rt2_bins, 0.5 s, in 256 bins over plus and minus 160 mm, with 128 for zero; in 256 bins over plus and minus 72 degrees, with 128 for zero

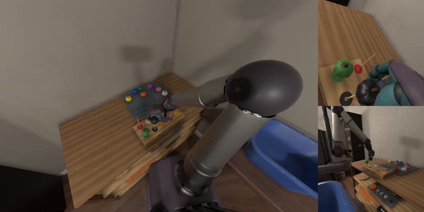R 396 119 163, 0 0 -100, 42 91 0, 47, tips 15 14 124, 24 75 126, 6 76 125, -10 43 56, -22 42 50. Base. Head -8 50. Camera 17 143 759, 63 -9 -77, -14 -99 0

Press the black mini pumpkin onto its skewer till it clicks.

0 125 128 122 128 128 129 170 128 128 128 128 128 128 128 128 128 128 128 128 128 128 128 128 128 128 128 128
